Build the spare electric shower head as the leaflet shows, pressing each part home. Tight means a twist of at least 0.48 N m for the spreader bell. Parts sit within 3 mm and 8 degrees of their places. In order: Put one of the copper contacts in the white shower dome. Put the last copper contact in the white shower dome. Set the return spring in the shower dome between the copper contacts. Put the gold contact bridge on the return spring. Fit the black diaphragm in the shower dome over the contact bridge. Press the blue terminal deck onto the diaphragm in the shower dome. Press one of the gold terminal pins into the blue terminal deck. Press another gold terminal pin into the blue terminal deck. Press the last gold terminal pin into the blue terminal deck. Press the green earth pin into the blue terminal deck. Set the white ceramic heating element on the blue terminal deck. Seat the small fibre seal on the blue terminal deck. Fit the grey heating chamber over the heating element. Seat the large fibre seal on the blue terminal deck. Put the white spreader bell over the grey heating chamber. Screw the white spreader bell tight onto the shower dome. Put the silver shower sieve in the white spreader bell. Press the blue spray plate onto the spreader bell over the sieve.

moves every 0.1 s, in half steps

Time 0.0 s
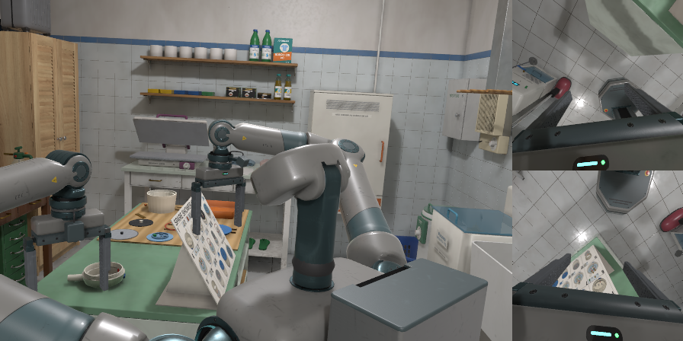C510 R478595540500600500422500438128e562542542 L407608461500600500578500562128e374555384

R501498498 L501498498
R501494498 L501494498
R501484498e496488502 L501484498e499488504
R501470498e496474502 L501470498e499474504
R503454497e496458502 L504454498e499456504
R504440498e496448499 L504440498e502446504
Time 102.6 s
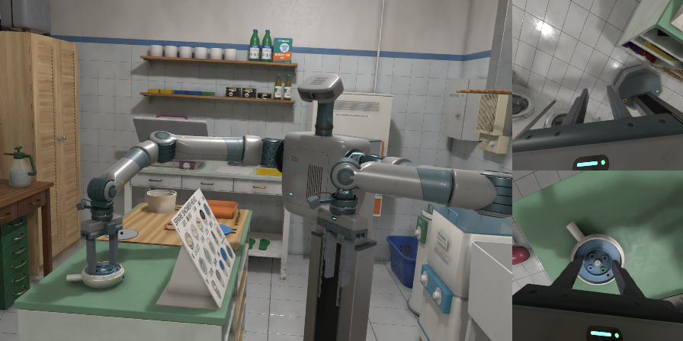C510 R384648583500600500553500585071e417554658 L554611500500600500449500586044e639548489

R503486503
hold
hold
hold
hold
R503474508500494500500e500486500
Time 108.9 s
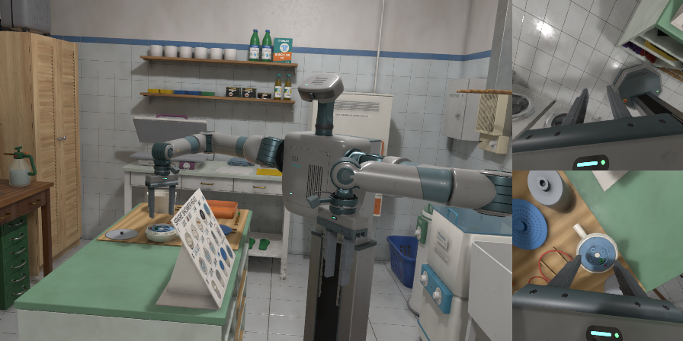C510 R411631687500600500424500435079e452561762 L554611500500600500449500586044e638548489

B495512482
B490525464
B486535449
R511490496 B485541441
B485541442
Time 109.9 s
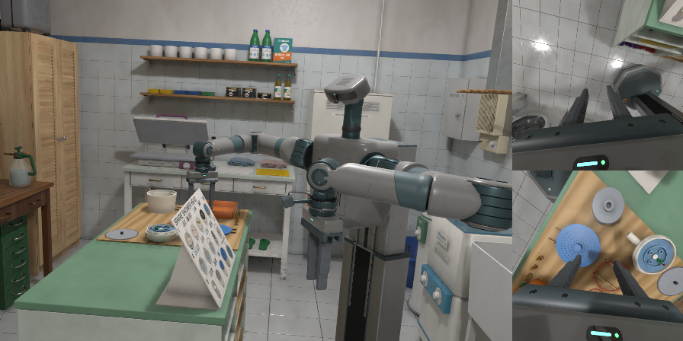C510 R449631711500600500410499456079e507561774 L541611494500600500472500596044e619548464

hold
hold
hold
hold
hold
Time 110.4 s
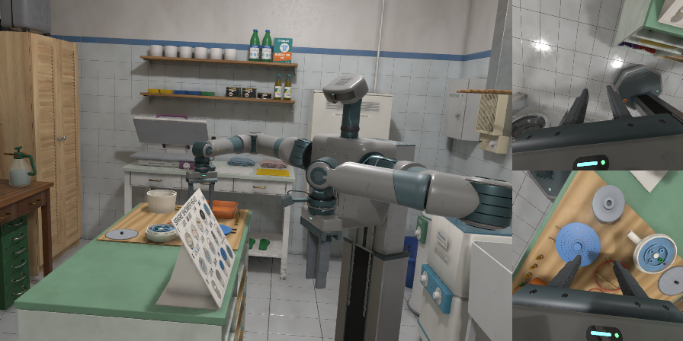C510 R449631712500600500410500456079e507561774 L541611495500600500472500596044e619548464

hold
hold
hold
hold
R518488512500506500460
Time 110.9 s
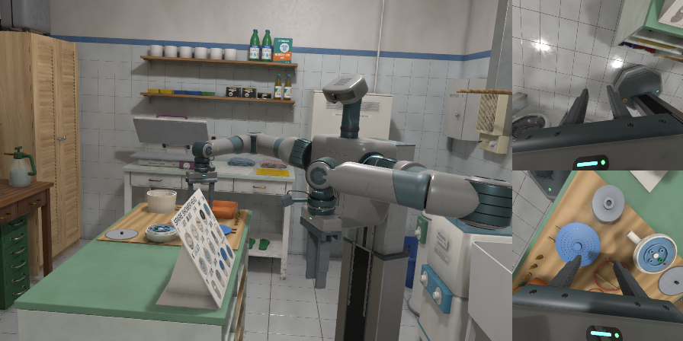C510 R448631712500600500410500456079e507561774 L540611495500600500472500596044e619548464

R535482528500512500460
R562490549500522500460
R581506566500528500482
R595522576500536500500e621540537
R598530580500538500500e631542534
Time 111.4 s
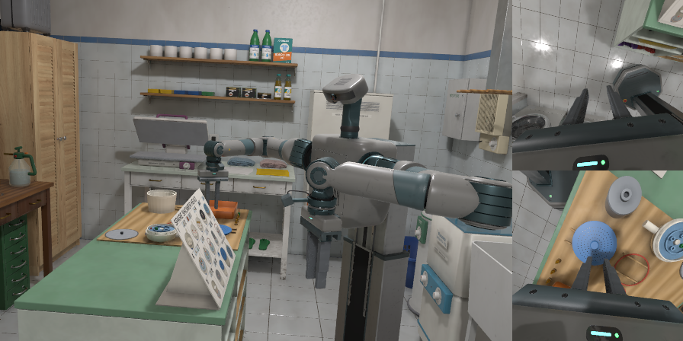C510 R462632723500600500404499473027e522565780 L540611495500600500472500596044e619548464

R601536579500540500500e638544526
R600538581501540498500e639534520
R601542579501540498500e641530512
R597544577501536498500e640528505
R581546564501530498500
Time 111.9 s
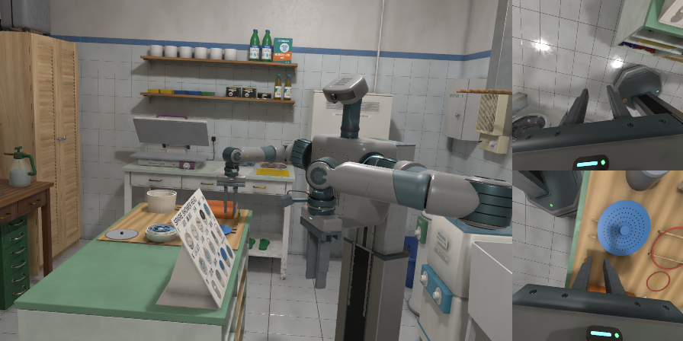C510 R481640739500600500400500500027e551573784 L540611495500600500472500596044e619548464

R562544549500522500500
R537532529
R518516514502506501500
hold
hold
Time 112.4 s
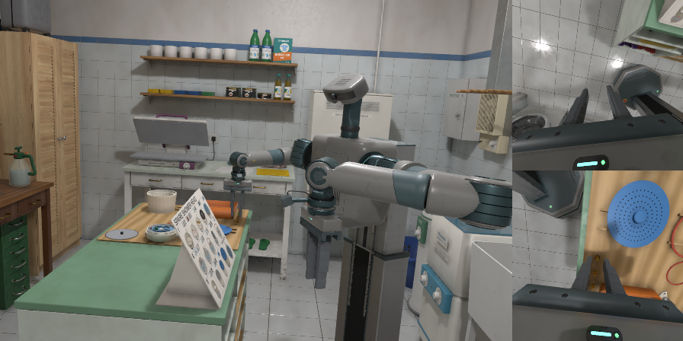C510 R487645744500600500400500507027e563575783 L540611495500600500472500596044e619548464

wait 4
R502500501
hold
hold
R503516499500500500497
R504532497e496510498
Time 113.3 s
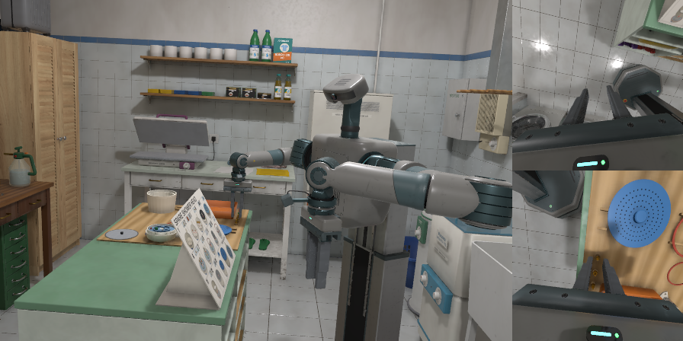C510 R488646744500600500400500507024e563575783 L540611495500600500472500596044e619548464

R504542497
R503540499
R503526499
hold
hold
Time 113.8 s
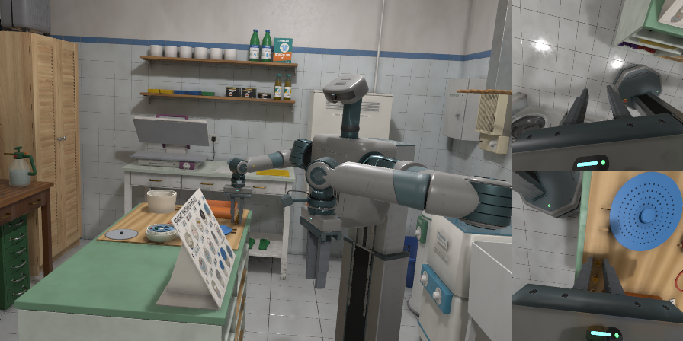C510 R488653743500600500400500507024e562576783 L540611495500600500472500596044e619548464

hold
R502500501498500499475
hold
hold
hold
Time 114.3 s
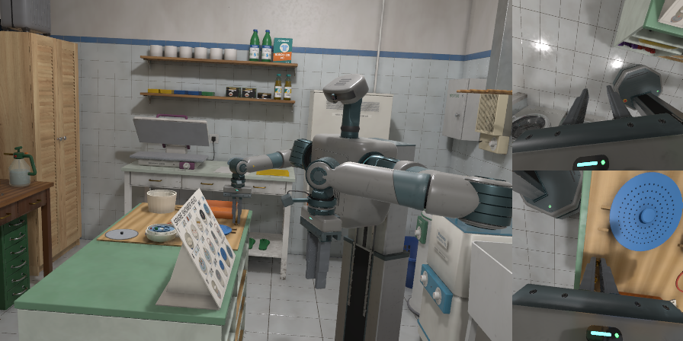C510 R488653743500600500400500507010e562576783 L540611495500600500472500596044e619548464

hold
hold
R497468496
R490440490e485492503
R465422472e450490505
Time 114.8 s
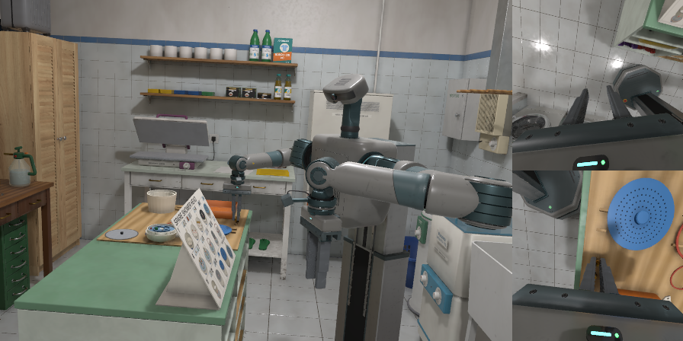C510 R487648742500600500400500507010e562575783 L540611495500600500472500596044e619548464

R441428450e407484505
R415446430e366476501
R400464419e345472492
R392478413e338468481
R391486412e341458474
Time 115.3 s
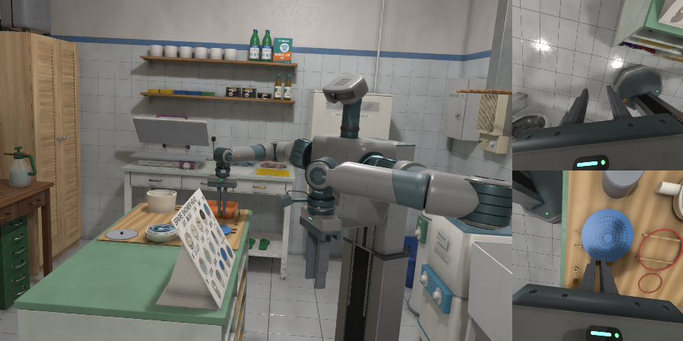C510 R468639728501600500400501507010e536571783 L540611495500600500472500596044e619548464

R392488410e344452464
R392492410e348452453
R391492408
R390492409
R390492409
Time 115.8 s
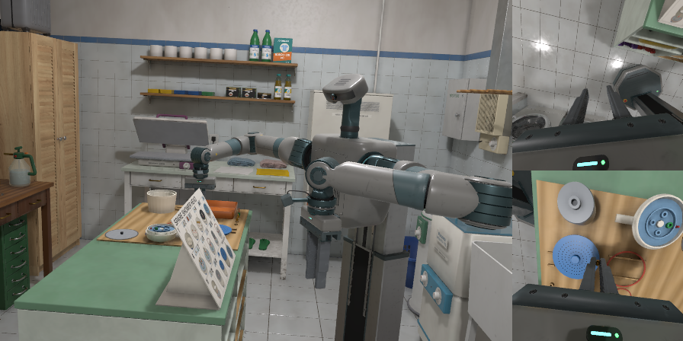C510 R446637710501600500400501507010e505561773 L540611495500600500472500596044e619548464

R390492409
R390492409
R392494410e386462407
R390496409e392466401
R392498413e397472395
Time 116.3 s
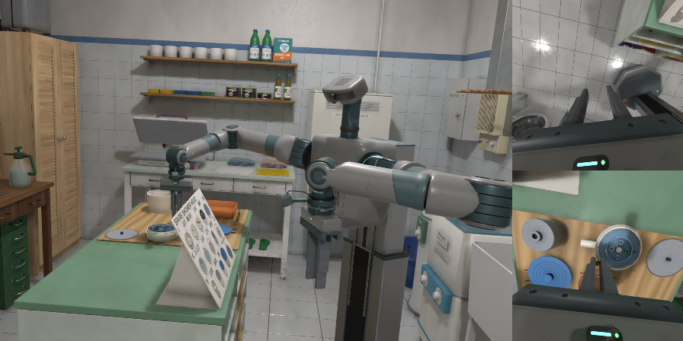C510 R423637691501600500400501507010e480553756 L540611495500600500472500596044e619548464

R407508423e418482408
R427516441
R458516464
hold
hold
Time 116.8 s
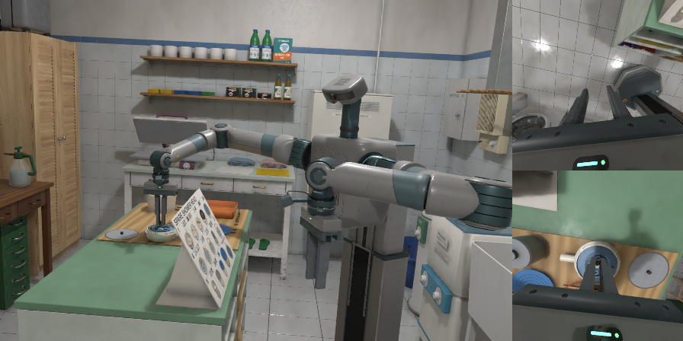C510 R411639682501600500400501507010e468551742 L540611495500600500472500596044e619548464

R500500500
hold
hold
R502508501
R502516501502500501500
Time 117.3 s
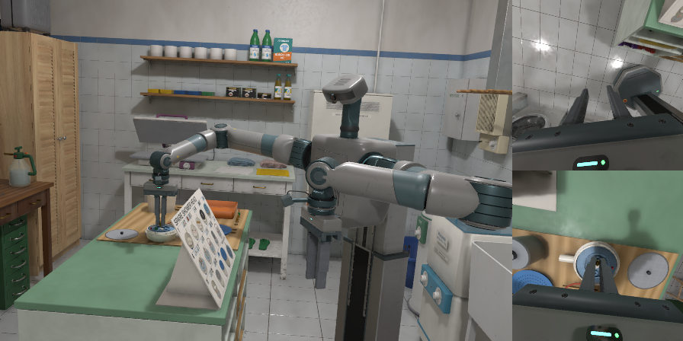C510 R411640682500600500400500507010e468551742 L540611495500600500472500596044e619548464

R502520501
R500518500
R501516498
R502516501
R502516501
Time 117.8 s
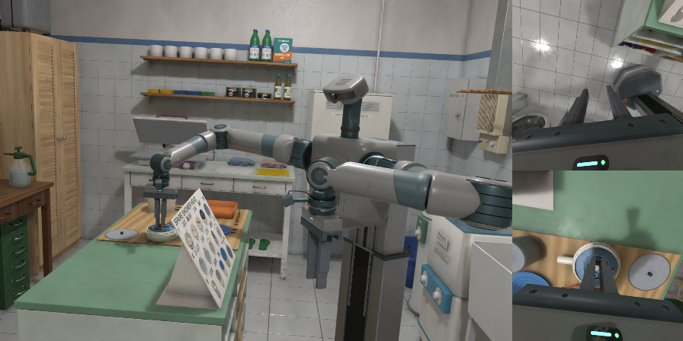C510 R411642681500600500400500507010e467552741 L541611495500600500472500596044e619548464

hold
hold
hold
hold
R503514506
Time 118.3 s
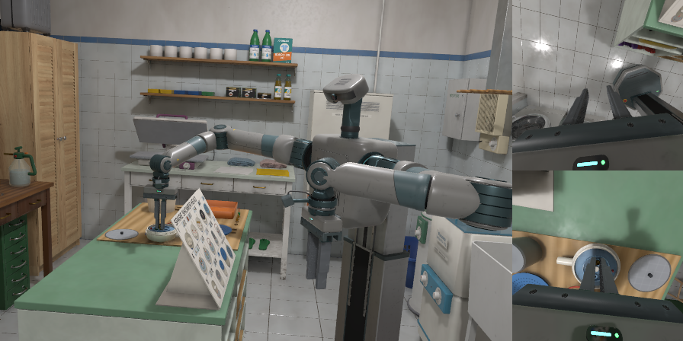C510 R411643681500600500400500507010e467552740 L541611495500600500472500596044e619548464

R503518506
R503522506
R502524508
hold
R502518508500500500500
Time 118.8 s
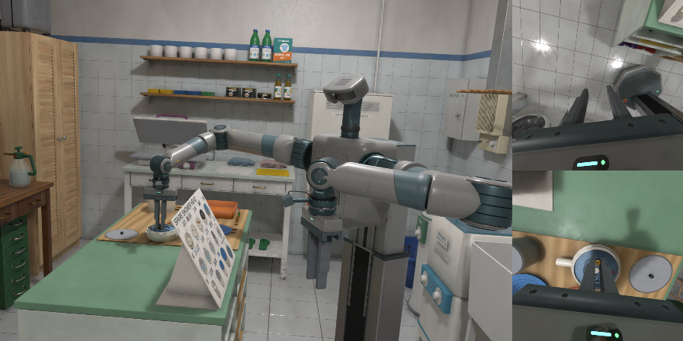C510 R411644681500600500400500507010e467553740 L541611495500600500472500596044e619548464

hold
R502516508
R502508508
R502498508
R502494508
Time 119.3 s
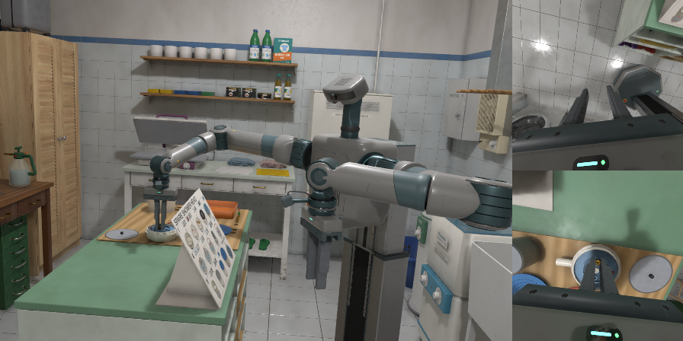C510 R411644681500600500400500507010e467553741 L541611495500600500472500596044e619548464

R502490505
R503492504
hold
hold
hold
hold
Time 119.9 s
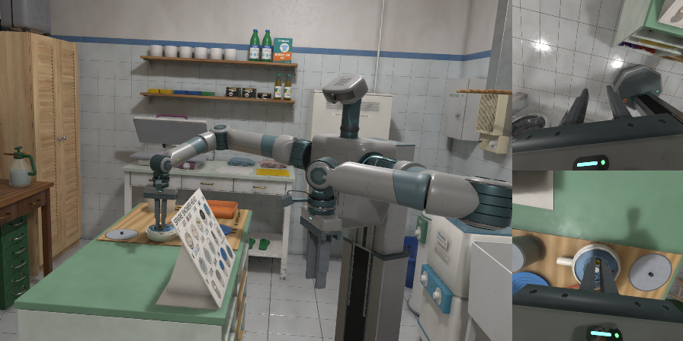C510 R411643681500600500400500507010e467552741 L540611495500600500472500596044e619548464

R502502501
R502508501
R502514501
R502516501
R502518501
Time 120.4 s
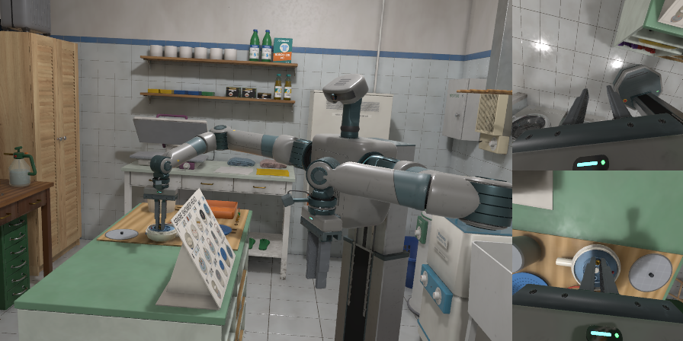C510 R411644681500600500400500507010e467553741 L541611495500600500472500596044e619548464

R502524501
hold
R503520504
hold
R503518504
R503508504
R503498504
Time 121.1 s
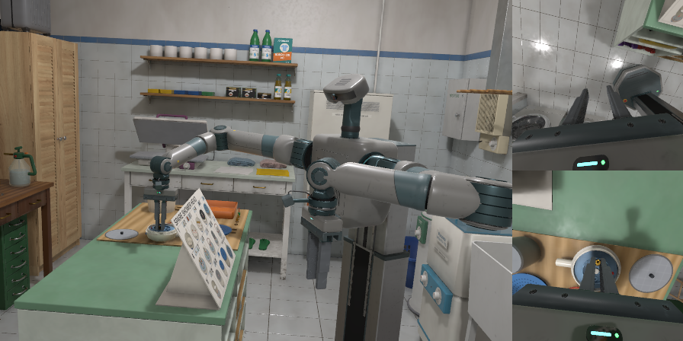C510 R411644681500600500400500507010e467553740 L541611495500600500472500596044e619548464

R503492504
R503488504
R503486504
hold
hold
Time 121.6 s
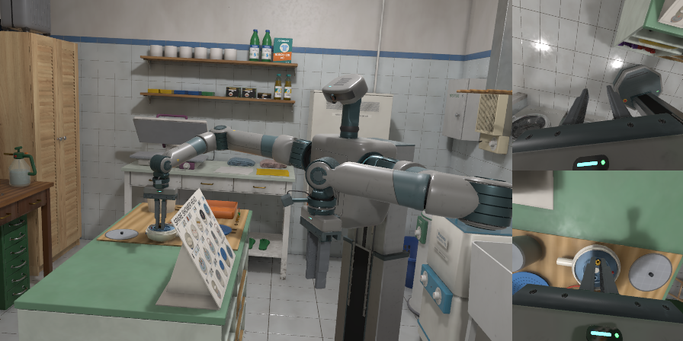C510 R411643682500600500400500507010e468553741 L540611495500600500472500596044e619548464

hold
hold
R498470504496502503500e504486505
R494446511491506504500
R479436534478512511500
R465448561464520517500
